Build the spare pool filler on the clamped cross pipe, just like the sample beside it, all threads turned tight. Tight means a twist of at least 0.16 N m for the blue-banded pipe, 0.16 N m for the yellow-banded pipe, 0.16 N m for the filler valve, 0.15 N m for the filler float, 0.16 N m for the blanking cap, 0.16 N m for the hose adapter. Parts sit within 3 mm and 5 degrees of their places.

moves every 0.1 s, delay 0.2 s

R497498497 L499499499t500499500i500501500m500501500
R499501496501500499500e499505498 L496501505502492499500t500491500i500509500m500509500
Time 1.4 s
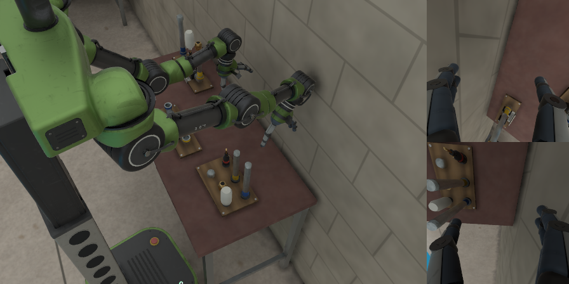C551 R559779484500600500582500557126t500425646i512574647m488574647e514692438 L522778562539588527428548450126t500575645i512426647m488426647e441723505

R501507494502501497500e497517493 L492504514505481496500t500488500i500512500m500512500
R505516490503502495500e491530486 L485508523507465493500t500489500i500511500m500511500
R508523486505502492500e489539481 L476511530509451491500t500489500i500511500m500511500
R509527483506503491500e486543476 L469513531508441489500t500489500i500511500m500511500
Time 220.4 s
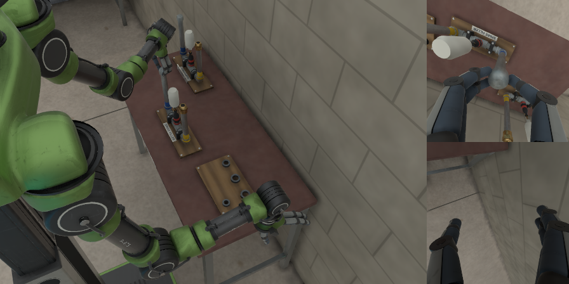C551 R554780385554583514579444524126t500425646i512574647m488574647e460730344 L440774576504600492449509586026t500525644i512482646m488482646e413715485

L500500500502556499500
L500499500502537499500
hold
hold
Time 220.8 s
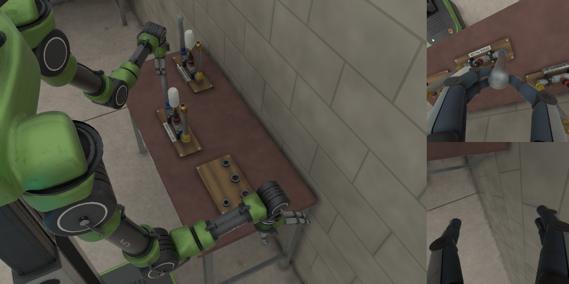C551 R554780385554583514579444524126t500425646i512574647m488574647e460730344 L440774576499600492512508599026t500525644i512482646m488482646e409719481

hold
hold
hold
L500500500500500500500t500489497i500510497m500511497
L500500500500498500500t500501500i500501500m500501500
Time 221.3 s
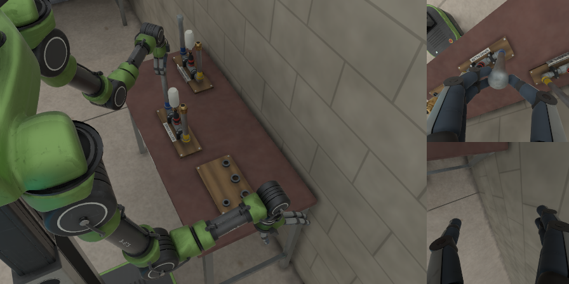C551 R554780385554583514579444524126t500425646i512574647m488574647e460730344 L440774576499600493518507598026t500525644i512481646m488481646e408719481

L500500500500486500500t500502500i500499500m500499500
L500500499500471500500t500503500i500498500m500498500
L500500499500452500500t500503500i500497499m500497499
L500500499500437500500t500503500i500497499m500497499
L500499499501428500500
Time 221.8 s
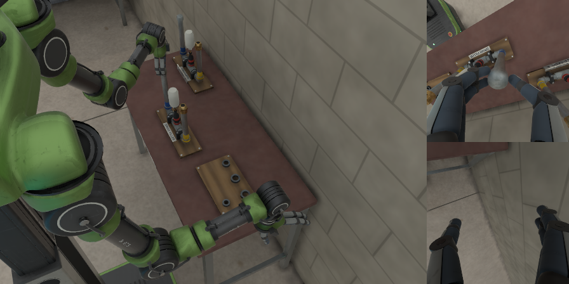C551 R554780385554583514579444524126t500425646i512574647m488574647e460730344 L440774576501600492494508599033t500528645i512478647m488478647e410718482

L498499498501425500500t500501500i500495500m500495500
L498498499501424500500t500499501
L498498499501424500500t500499501
L499498499500424501500
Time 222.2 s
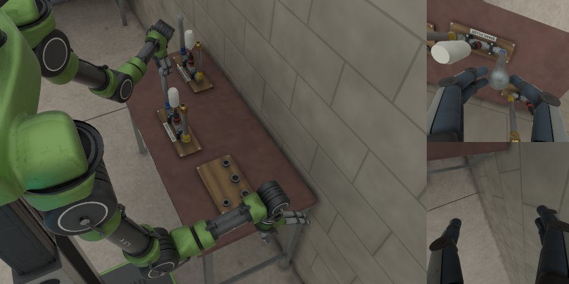C551 R554780385554583514579444524126t500425646i512574647m488574647e460730344 L440774576508600496418509556039t500529645i512473646m488473646e415713487

L499498499500424501500
L499498498499424501500t500501500
L498498498499424500500
L498498497499424500500
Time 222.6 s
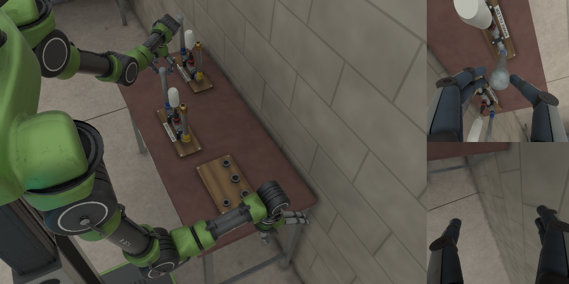C551 R554780385554583514579444524126t500425646i512574647m488574647e460730344 L440775576509600502401509486040t500529646i512473646m488472646e419702498

L498497497499424500500
L499497496499424500500
L499497496499424500500
L499498496499424500500t500499500
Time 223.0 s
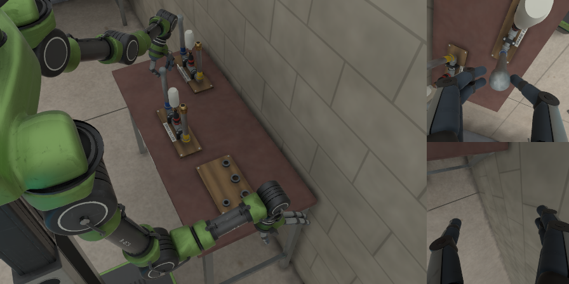C551 R554780385554583514579444524126t500425646i512574647m488574647e460730344 L440775576505600508445509417040t500530646i512473646m488472646e419689509

L498498496499424500500
L499498496500424499500
L499498496500424499500
L500498497500424499500
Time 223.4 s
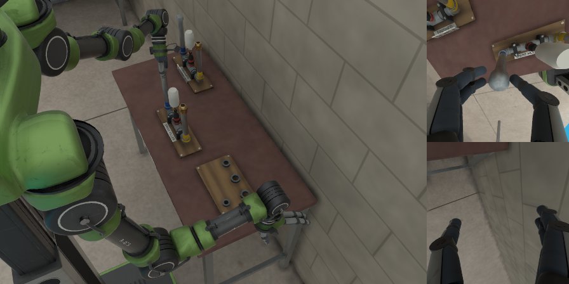C551 R554780385554583514579444524126t500425646i512574647m488574647e460730344 L440774577497600509525509404040t500529646i512473646m488472646e414694508

L499498497499424498500
L500498497499424498500
L499499497500423498500
L500499498500423499500
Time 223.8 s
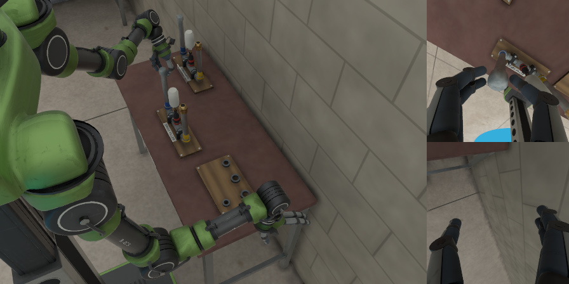C551 R554780385554583514579444524126t500425646i512574647m488574647e460730344 L440774576492600504589509455040t500529646i512473646m488472646e408706498

L500499498500424499500
L501499498500424499500
L500499498501426499500
L500499499501434499500
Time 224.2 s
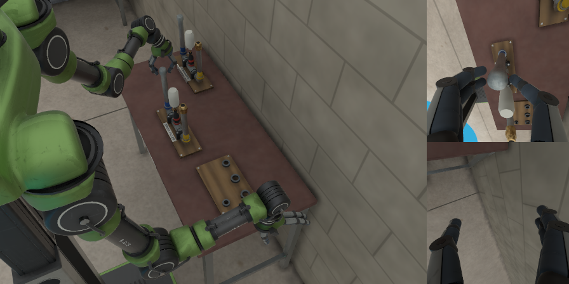C551 R554780385554583514579444524126t500425646i512574647m488574647e460730344 L440774576492600497592509537040t500529646i512473646m488472646e406715487

L501498499502445499500
L501498500502464499500
hold
L500499499
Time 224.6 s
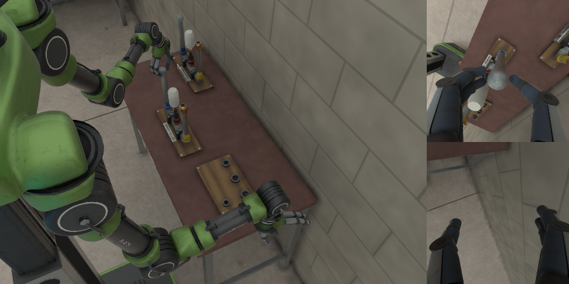C551 R554780385554583514579444524126t500425646i512574647m488574647e460730344 L440774576496600493551508586040t500529646i512473646m488472646e407719482

L499499498500498500500
hold
hold
hold
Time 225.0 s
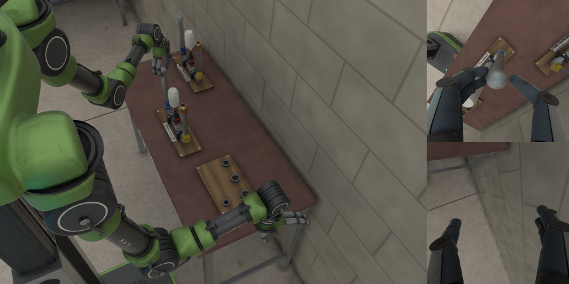C551 R554780385554583514579444524126t500425646i512574647m488574647e460730344 L440774576497600494546507589040t500529646i512473646m488472646e407719481

hold
Lt500496500i500503501m500504501
Lt500495500i500504501
Lt500495500m500505500
Lt500495500i500505500m500506500
Lt500499500i500506500m500506500
L499499498500502500500i500503500m500501500
L499499498500514500500t500490497i500507498m500507498
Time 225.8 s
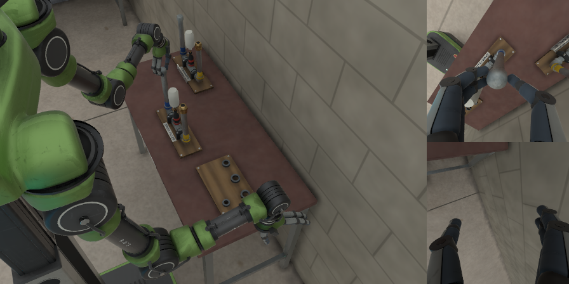C551 R554780385554583514579444524126t500425646i512574647m488574647e460730344 L440774576497600494546507589030t500525646i512477647m488477647e407719481

L500500498500529500500t500480493i500514495m500514495
L500500498500548500500t500472488i500520492m500520492
L499500498500562500500t500474488
L499499498500571500500t500474489
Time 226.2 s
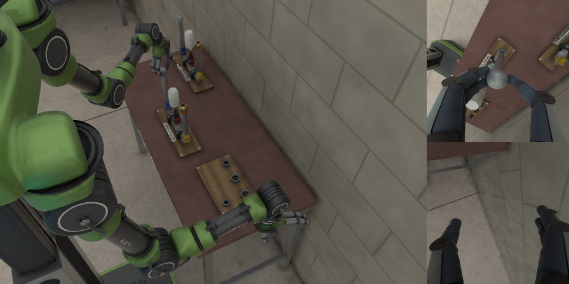C551 R554780385554583514580444524126t500425646i512574647m488574647e460730344 L440774576494600494566508575027t500523645i512478647m488479647e406718483

L499499497500575500500i500520493m500519493
L499499497500576499500
L499499498500577499500
L499499498499577499500
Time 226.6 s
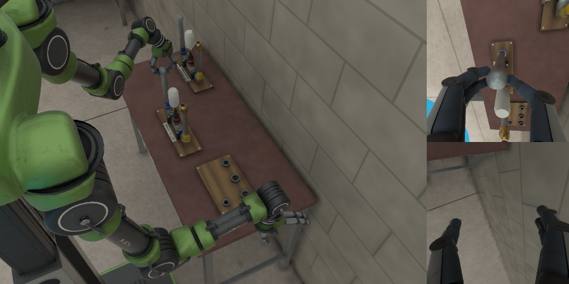C551 R554780385554583514580444524126t500425646i512574647m488574647e460730344 L440774576491600500599509505026t500522645i512479647m488479646e406713491

L498499498499577500500
L498499498499576500500
L498499499499576500500
L498499499499576500500
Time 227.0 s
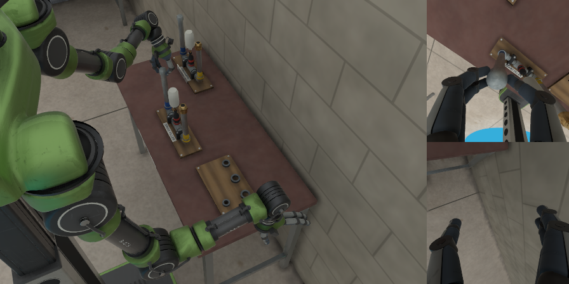C551 R554780385554583514579444524126t500425646i512574647m488574647e460730344 L440775576494600507570509429026t500523645i512479647m488479646e409702502

L498498499499577501500
L498498499500577501500
L498498499500577501500
L499499499500577501500
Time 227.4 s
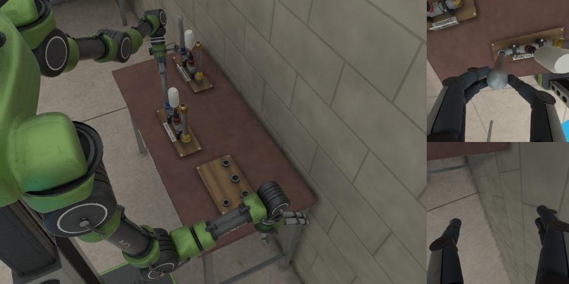C551 R554780385554583514579444524126t500425646i512574647m488574647e460730344 L440775576501600509493509401026t500523645i512479646m488480646e416689511

L499498499500577501500
L499499499501577501500
L499499500501577501500
L500499500501577501500
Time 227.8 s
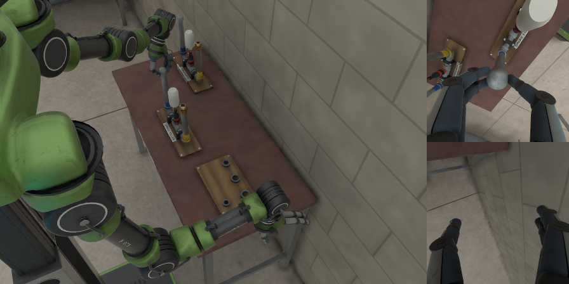C551 R554780385554583514579444524126t500425646i512574647m488574647e460730345 L440775576508600505421509439026t500523645i512479647m488480646e419693506

L500499499502577501500
L500499499502577501500
L500499499502577501500
L500499499502577501500
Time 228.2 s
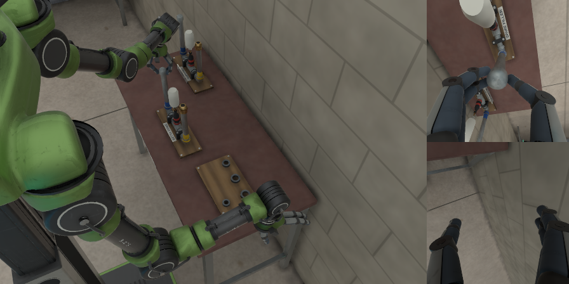C551 R554780385554583514579444524126t500425646i512574647m488574647e460730345 L440775576509600498402510518026t500523645i512479647m488480646e418706495

L501499499502577501500
L501499498502577500500
L501499498502575500500
L500499498502567500500
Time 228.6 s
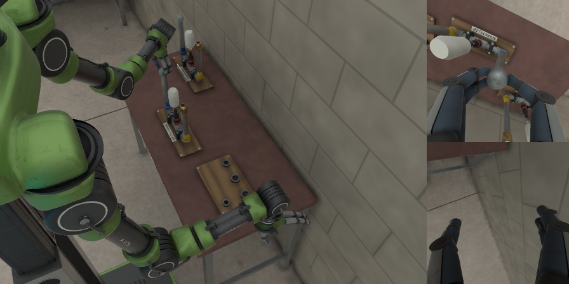C551 R554780385554583514579444524126t500425646i512574647m488574647e460730344 L440775576504600492449509586026t500523645i512479647m488480646e413715485

L500498499502555500500
L500498499502537499500
hold
hold
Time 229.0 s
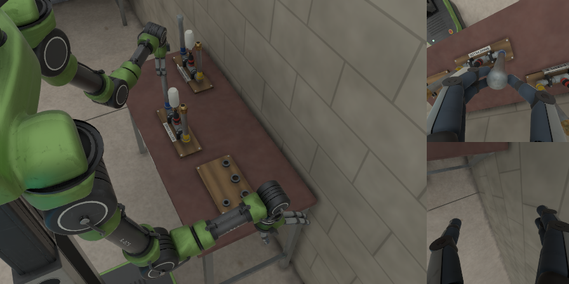C551 R554780385554583514580444524126t500425646i512574647m488574647e460730344 L440775576498600492512508599026t500523645i512479647m488479646e409719481

hold
hold
hold
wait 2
L499498498
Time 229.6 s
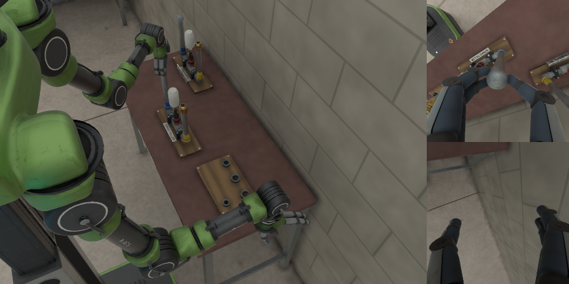C551 R554780385554583514579444524126t500425646i512574647m488574647e460730344 L440775576499600493518508598026t500523645i512479647m488479646e408719481

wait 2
Lt500481493i500515495m500515495
L499498498500498500500t500493498i500505498m500505498
L499498498500486500500t500501500i500499500m500499500
L499498498500471500500t500502500i500498500m500498500
L499498498500452500500t500503500i500497500m500497500
L499499498500438500500t500503500i500496500m500496500
L499499498500429500500t500505500i500495500m500495500
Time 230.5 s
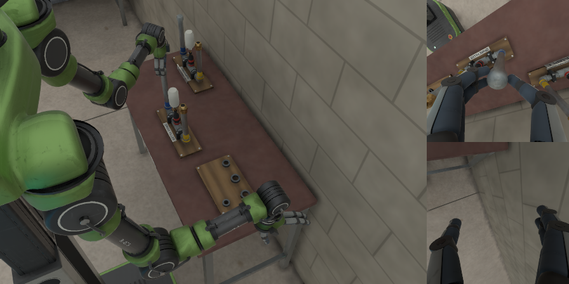C551 R554780385554583514579444524126t500425646i512574647m488574647e460730344 L440775576501600492493508599032t500526645i512477647m488477647e410718482

L499499499500425500500t500505500i500496500
L499498500501424501500t500503500
L499498499501424501500t500499500
L499498499500424501500
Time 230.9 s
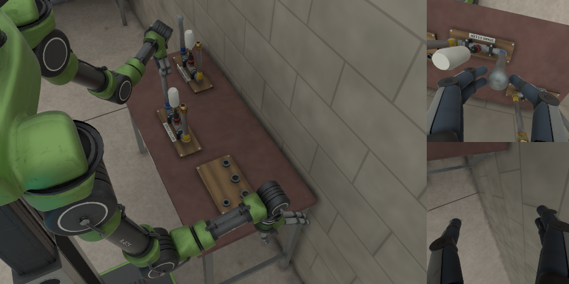C551 R554780385554583514579444524126t500425646i512574647m488574647e460730344 L440775576507600493431509572041t500531645i512473647m488473647e415713488

L499498498500424501500
L498498498500424501500
L498498498500424501500
L498498497499424500500
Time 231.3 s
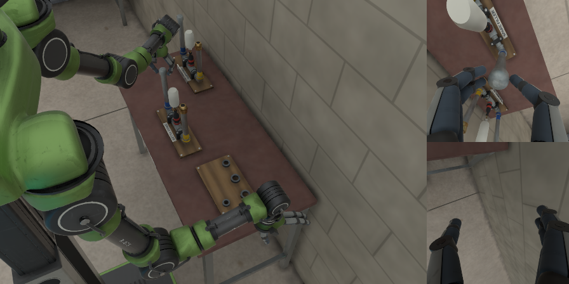C551 R554780385554583514579444524126t500425646i512574647m488574647e460730344 L440775576509600501400509496040t500529645i512472647m488472647e419702499

L499497497499424500500
L498497496499424500500
L498497496499424500500
L498498496499424500500
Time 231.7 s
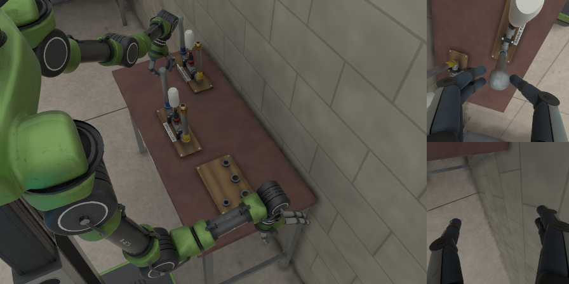C551 R554780385554583514579444524126t500425646i512574647m488574647e460730344 L440775576505600508445509417040t500529645i512472647m488472647e419689509

L499498496499424500500
L499498497499424499500
L500498496500424499500
L500498497500424499500
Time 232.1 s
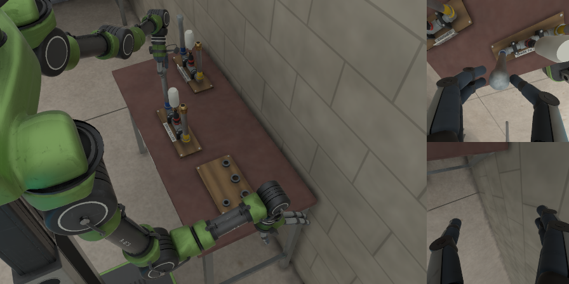C551 R554780385554583514579444524126t500425646i512574647m488574647e460730344 L440775577498600509515509402040t500529645i512472647m488472647e414693508

L500498496500424499500
L500498497499424499500
L499499497500424499500
L499499498500424499500
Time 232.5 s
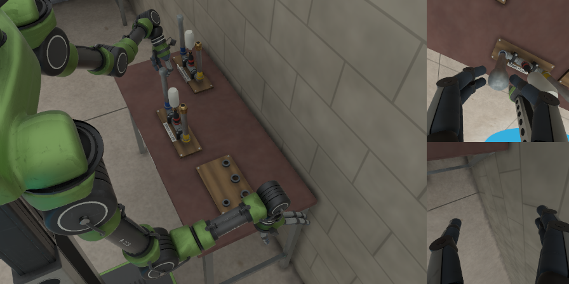C551 R554780385554583514579444524126t500425646i512574647m488574647e460730344 L440775576492600505583509446040t500529645i512472647m488472647e408706498

L500499498500424499500
L500498498501424499500
L500498498501425499500
L501499499502433499500
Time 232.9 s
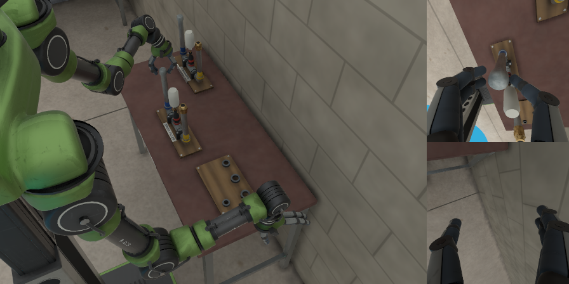C551 R554780385554583514579444524126t500425646i512574647m488574647e460730344 L440775576491600497596509526040t500529645i512472647m488472647e406715488

L501499499502445499500
L501499500501464499500
L501499499501481499500
hold
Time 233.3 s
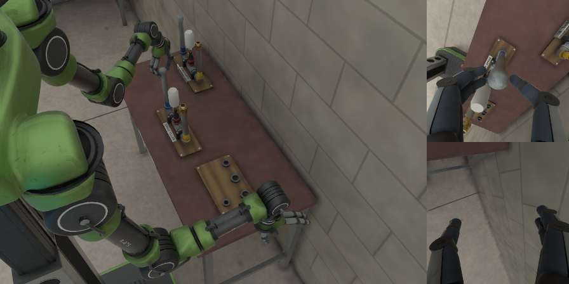C551 R554780385554583514579444524126t500425646i512574647m488574647e460730344 L440774576495600493555508583040t500529645i512472647m488472647e407719482

hold
L499499498
hold
hold
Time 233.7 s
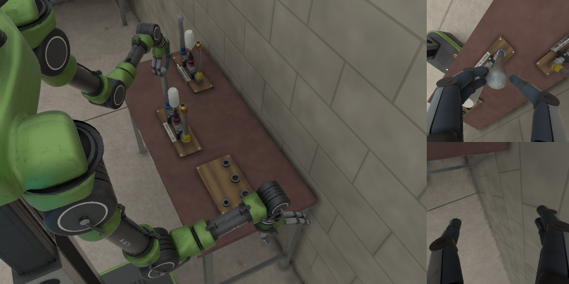C551 R554780385554583514579444524126t500425646i512574647m488574647e460730344 L440774576497600493546507589040t500529645i512472647m488472647e407719481

hold
L499500498
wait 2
Lt500496500i500505500m500505500
hold
Lt500496500i500505500m500505500
Lt500496500i500505500m500505500
Lt500496500i500505500m500505500
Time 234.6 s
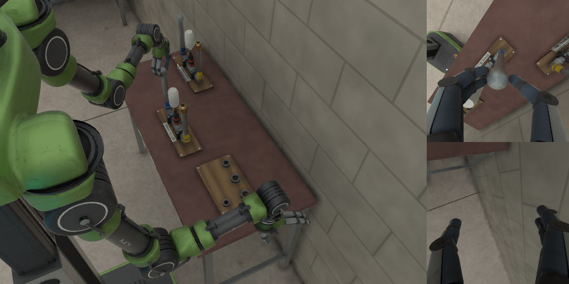C551 R554780385554583514579444524126t500425646i512574647m488574647e460730344 L440775576497600493546507589033t500526645i512476647m488476647e407719481

L499499498500502500500t500501500i500505500m500505500
L500499498500514500500t500496499i500504499m500504499
L500500498500529500500t500486495i500511496m500510496
L500500498500548500500t500476490i500517493m500516493
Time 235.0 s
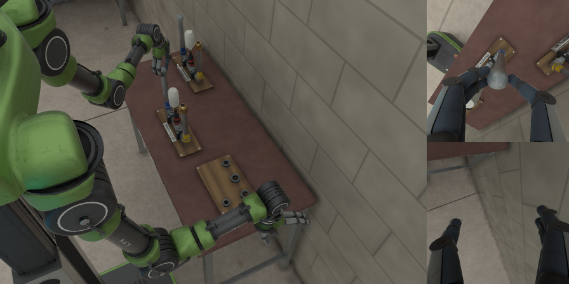C551 R554780385554583514579444524126t500425646i512574647m488574647e460730344 L440775576496600493549508587029t500526645i512479647m488479647e407719481

L500500498500562500500t500474489i500518493m500518493
L500499498500571500500i500518493
L500499497500575500500
L500499497500576499500
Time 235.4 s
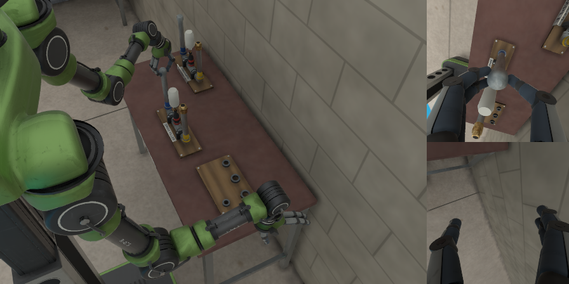C551 R554780385554583514579444524126t500425646i512574647m488574647e460730344 L440775576492600496589509545026t500523644i512480646m488480646e406716486

L499499497499576499500
L499498497499576499500
L499498498499577499500
L499499498499577500500
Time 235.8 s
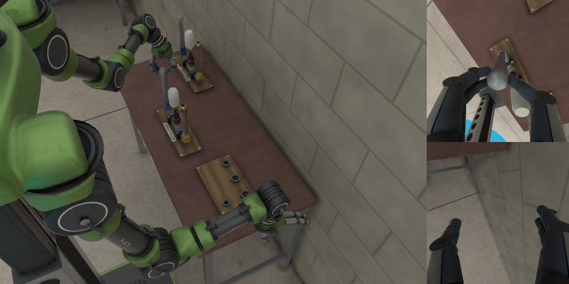C551 R554780385554583514579444524126t500425646i512574647m488574647e460730344 L440775576492600504593509464026t500523644i512480646m488480646e407708496

L498498498499577500500
L498498498499576500500
L498498498499576500500
L498498498500576501500
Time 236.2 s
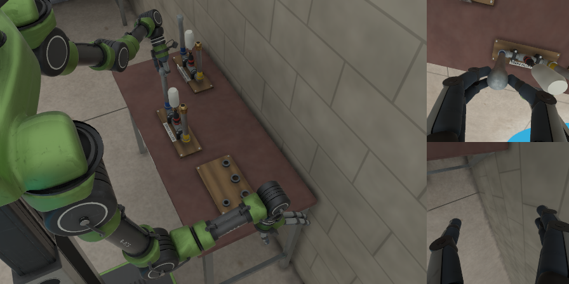C551 R554780385554583514579444524126t500425646i512574647m488574647e460730344 L440775576497600508534509406026t500523644i512481646m488480646e413695507

L498498498500577501500
L498498498500577501500
L498498498500577501500
L498498499501577501500
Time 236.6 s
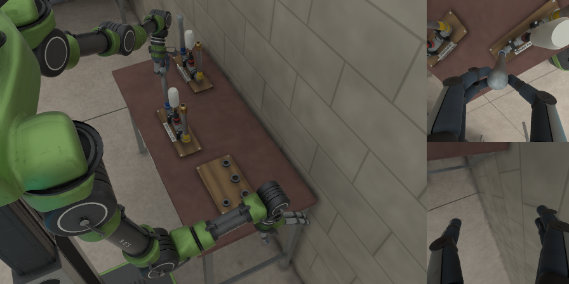C551 R554780385554583514579444524126t500425646i512574647m488574647e460730344 L440775576505600507453508412026t500523644i512481646m488480646e419686511

L498498499501576501500
L499498499502577501500
L499498499502577501500
L499498499502577501500
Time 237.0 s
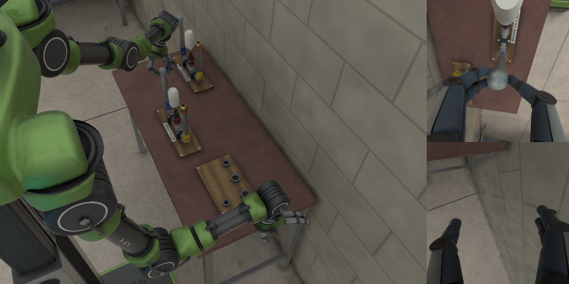C551 R554780385554583514579444524126t500425646i512574647m488574647e460730344 L440775576509600501403509477026t500523644i512480646m488480646e419700501

L499498499502577501500
L500498499502577501500
L500498499502577501500
L500498499502577500500
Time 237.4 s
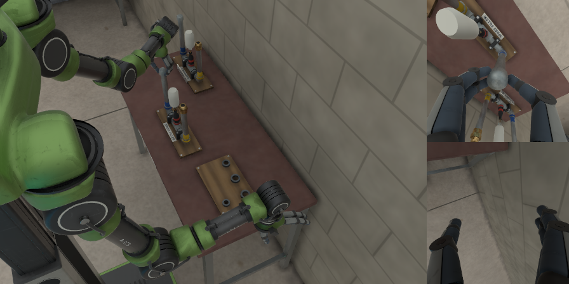C551 R554780386554583514579444524126t500425646i512574647m488574647e460730344 L440775576507600494419510557026t500523644i512480646m488480646e416711489

L500498499502575500500
L500498499502567499500
L500498499502555499500
L500498499502536499500
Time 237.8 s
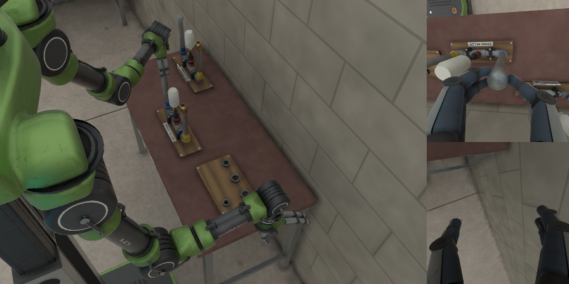C551 R554780386554583514579444524126t500425646i512574647m488574647e460730344 L440775576500600490487510599026t500523644i512481646m488480646e411718483

L500498499502520499500
hold
hold
hold
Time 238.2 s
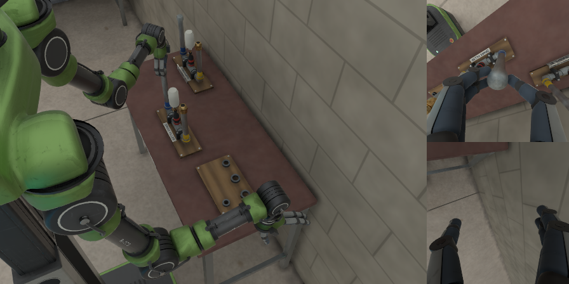C551 R554780385554583514579444524126t500425646i512574647m488574647e460730344 L440775576498600492518508598026t500523644i512480646m488480646e409719481

hold
Lt500488496i500510497m500509497
L499498498500498500500t500501500i500501500m500501500
L499498498500486500500t500502500i500499500m500499500
L499498498500471500500t500502500i500497500m500498500
L499499498500452500500t500503500i500496500m500496500
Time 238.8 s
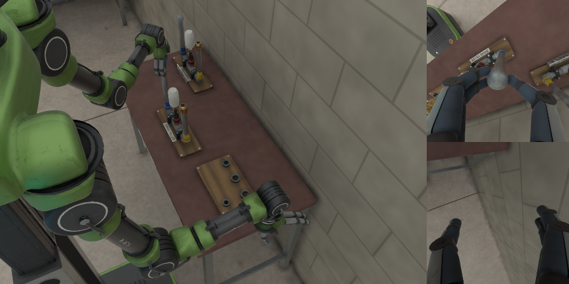C551 R554780385554583514579444524126t500425646i512574647m488574647e460730344 L440775576499600492518508598028t500525644i512480647m488479646e409719481

L499499498500438500500i500496500
L499499499500429500500t500502500
L499499499501425501500
L499498500501424501500
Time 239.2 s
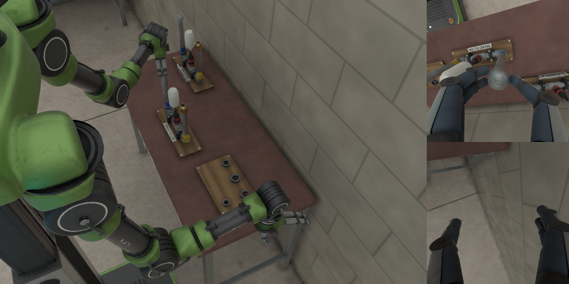C551 R554780385554583514579444524126t500425646i512574647m488574647e460730344 L440775576503600491467509594035t500528645i512476647m488476647e412716484

L499498499501424501500t500499500i500497500m500497500
L499498499501424501500
L499498498500424501500t500500501m500497500
L499498498500424501500
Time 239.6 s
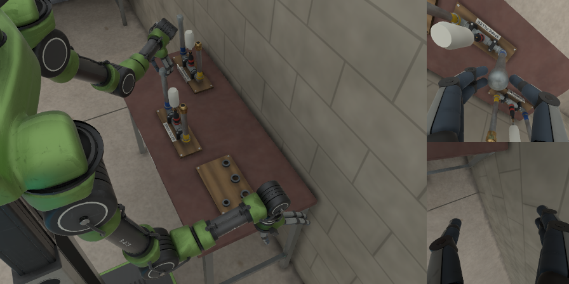C551 R554780385554583514579444524126t500425646i512574647m488574647e460730344 L440775576509600497408509538038t500529645i512474647m488474647e417708493

L498498498499424501500
L498498497499424501500
L498498497499424501500
L498497496499423500500
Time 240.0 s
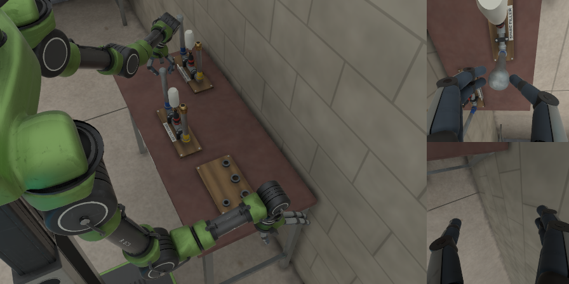C551 R554780385554583514579444524126t500425646i512574647m488574647e460730344 L440776576508600504410509457040t500529646i512472647m488472647e420694505

L498497496500423500500
L498497495500423500500
L499497495499424500500
L499498495499424499500
